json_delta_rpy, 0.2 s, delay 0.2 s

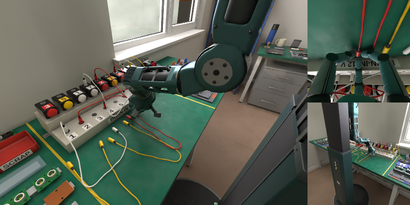R 405 -62 22, 50 -5 -87, 51 82 25, 16, tips 0 -18 152, 14 8 152, -13 7 151. Base. Camera 32 304 442, 48 -66 -58, -80 -60 2

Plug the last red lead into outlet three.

{"arm": {"position": {"x": 0.6, "y": -0.6, "z": 5.6}, "rotation": {"roll": 0.4, "pitch": 3.4, "yaw": 0.0}, "thumb": {"thumb_x": 0.0, "thumb_y": 1.0, "thumb_z": -0.1}, "index": {"index_x": -0.9, "index_y": -0.8, "index_z": -0.2}, "middle": {"middle_x": 1.0, "middle_y": -1.1, "middle_z": -0.8}}}
